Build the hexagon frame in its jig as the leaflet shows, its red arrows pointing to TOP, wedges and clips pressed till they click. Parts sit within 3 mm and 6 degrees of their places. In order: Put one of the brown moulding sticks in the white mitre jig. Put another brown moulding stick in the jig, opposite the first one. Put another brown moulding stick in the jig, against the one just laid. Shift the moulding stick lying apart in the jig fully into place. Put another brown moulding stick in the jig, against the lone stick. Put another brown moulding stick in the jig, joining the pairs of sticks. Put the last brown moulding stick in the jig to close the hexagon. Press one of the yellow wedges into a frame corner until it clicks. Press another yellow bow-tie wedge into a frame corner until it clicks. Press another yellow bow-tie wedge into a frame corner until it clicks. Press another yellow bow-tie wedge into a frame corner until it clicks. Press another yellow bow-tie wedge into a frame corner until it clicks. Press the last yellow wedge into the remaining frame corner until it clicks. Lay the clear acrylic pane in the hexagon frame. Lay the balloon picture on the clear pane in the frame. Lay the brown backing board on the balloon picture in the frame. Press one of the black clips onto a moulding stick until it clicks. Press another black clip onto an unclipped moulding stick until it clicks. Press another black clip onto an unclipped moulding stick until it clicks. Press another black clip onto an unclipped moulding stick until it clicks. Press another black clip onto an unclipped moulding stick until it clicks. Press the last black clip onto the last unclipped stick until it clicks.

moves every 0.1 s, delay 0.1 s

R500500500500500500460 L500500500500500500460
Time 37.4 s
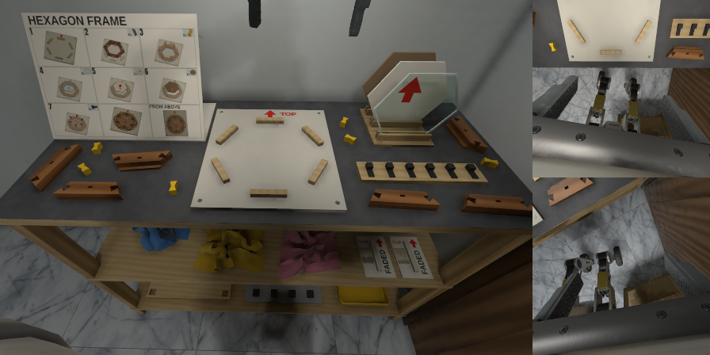C548 R596542289500600500597500474110e614480219 L515525337500600500597500474110e450487311

R501503497500500500460 L497500501500497500460
R503508492500501500460 L493500502500493500460
R506516483500502500475 L485501505500489500475
R509525474500503500500 L477502508500484500500
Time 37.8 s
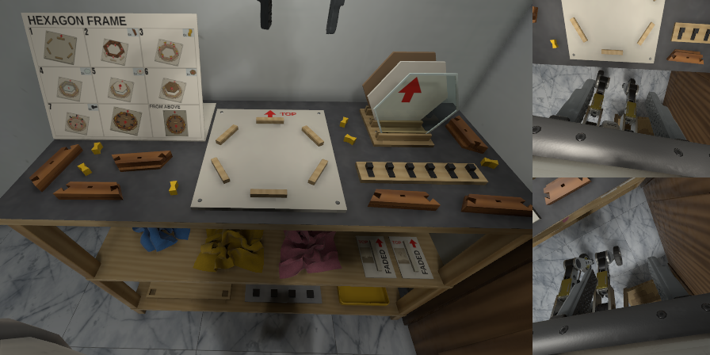C548 R597545286500600500596500473055e615481218 L513525337500600500598500481054e449487311

R511531468500503500500 L471507509500482500500
R512533465500503500500e515536466 L469514510500481500500
R512532466500503500500e510535466 L470520510500481500500
R510531468499503499500e500518468 L471523510500482500500
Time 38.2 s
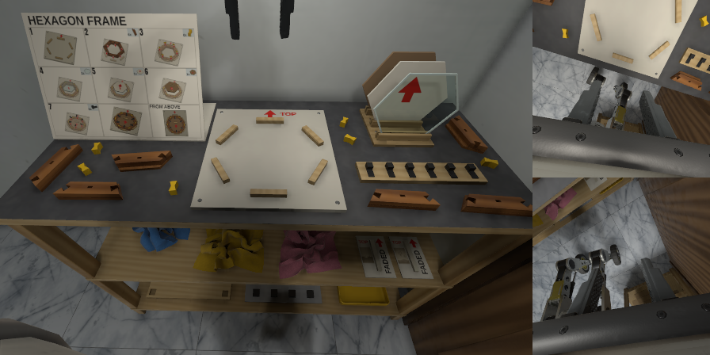C548 R601559272499600501595501469052e622494205 L500530342500600500600500509052e438489311

R510531468499503499500e488497469 L471525510500483500500
R512532466499503499500e482487470 L470526510500483500500
R513533465500503500500e480485474 L469527510500482500500
R513535466500503500500e482486480 L469528510500481500500
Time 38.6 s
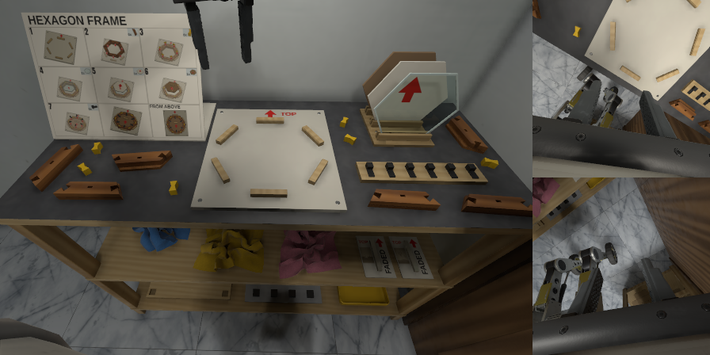C548 R606573258500600500594500465052e618497191 L487541347500600500594500535052e426493311

R511533474499503500500 L468528511500481500500
R508525492499503500500 L468528511500481500500
R505512513500504499500 L468529511500481500500e481511494
R498495531500504499500 L469528511500481500500
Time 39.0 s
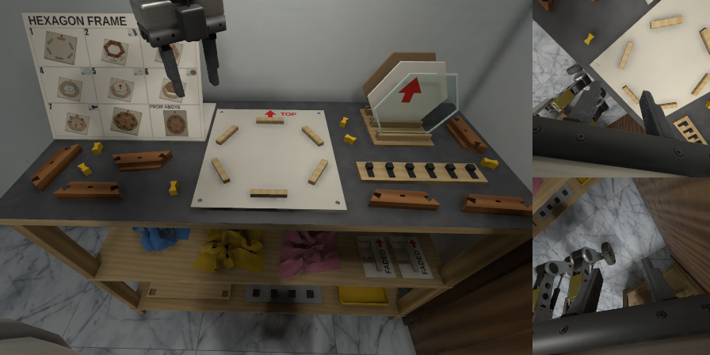C548 R610585251500600500592500460052e614494187 L473553351500600500579499561052e416500309

R493483541500503500500 L469527510500481500500
R492480543500503500500 L470527510500482501500
R492481540 L473525509500483501500
R494484531500502500500 L479518507500487500500
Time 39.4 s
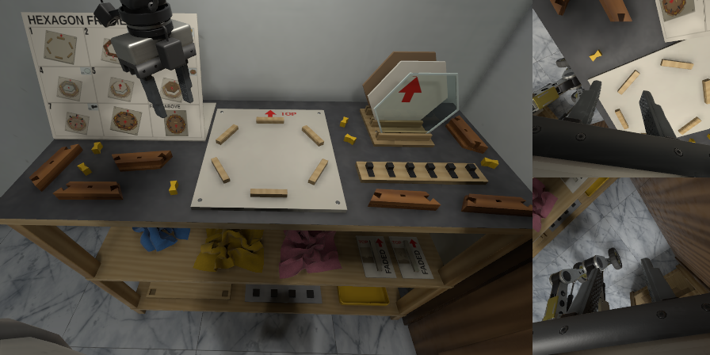C548 R608578268500600500590500456052e625507197 L460565356500600500559500581052e408505307

R497488522500503500500e510584533 L483514505500491500500
R497490518e501572536 L486512505500492500500
R496490519500501500500 L487512505500492500500
R495489522499501500500e497523537 L484514505500491500500
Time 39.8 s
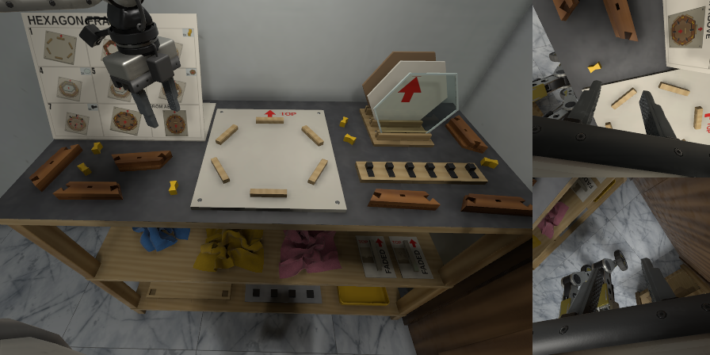C548 R606573278500600501589501453052e630540212 L453572359500600500546500589052e405509305

R494487526499502500500e499502536 L481516506500489500500
R494484529500502499500e500489534 L480518507500487500500
R494482532501502499500e499483534 L477521508500486500500
R492480537501502500500e496480539 L473524509500484500500
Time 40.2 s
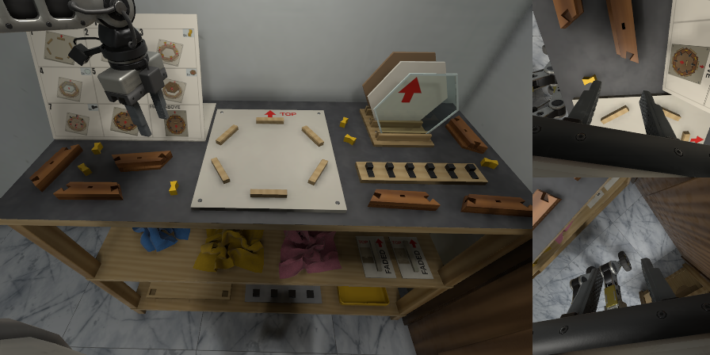C548 R604567290500600499587499451052e629543228 L444580361500600500529500596052e402512305

R491478540500503501500e493476541 L470526510500482500500
R492477541500503500500e490477539 L470526510501481500500e494515498
R493480535501503500500e489480532 L475522508501483500500e495514498
R495486525501502500500e492486521 L483515505500487500500
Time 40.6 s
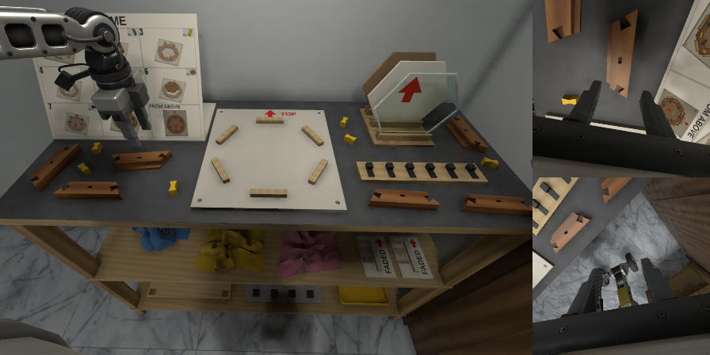C548 R600557307500600499585499447052e627534246 L432591366500600500502500600052e400517304

R497492514501501500500 L490507504500491500500
R499497506 L496503501
hold
L500500500
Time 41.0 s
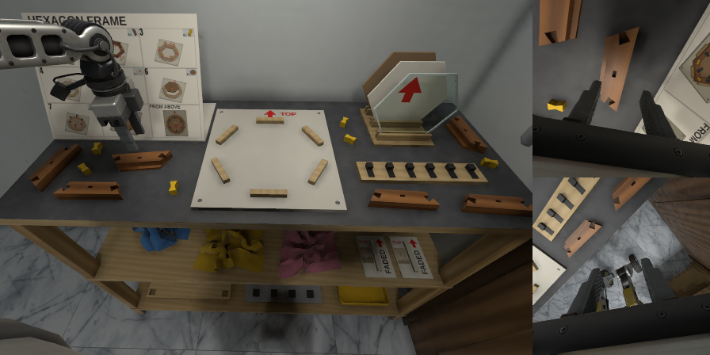C548 R599554313500600500584500446052e624530252 L428594367500600500491500600052e399520304

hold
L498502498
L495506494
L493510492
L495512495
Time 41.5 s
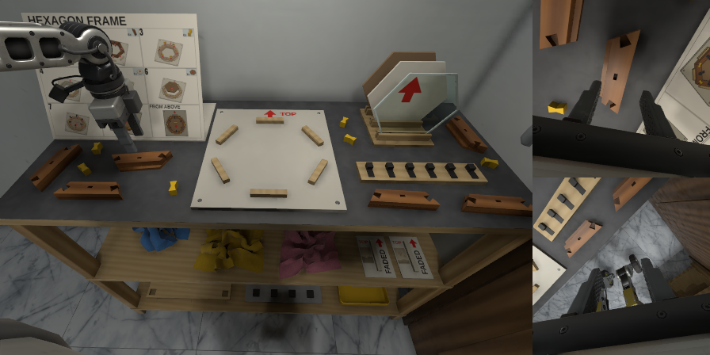C548 R599554313500600500584500446052e624530252 L427595366500600500491500600052e398520303

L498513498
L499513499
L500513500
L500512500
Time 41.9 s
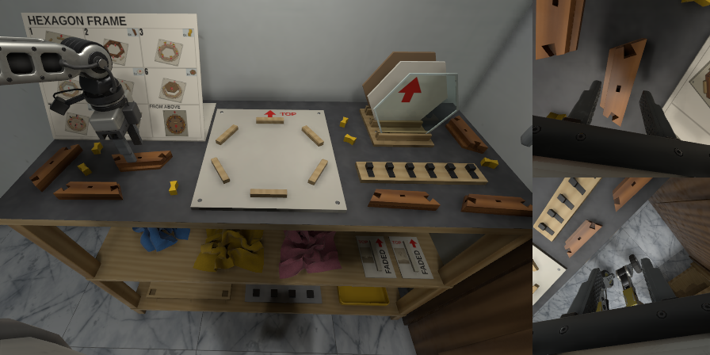C548 R599554313500600500584500446052e624530252 L425601364500600500492500600052e398522302

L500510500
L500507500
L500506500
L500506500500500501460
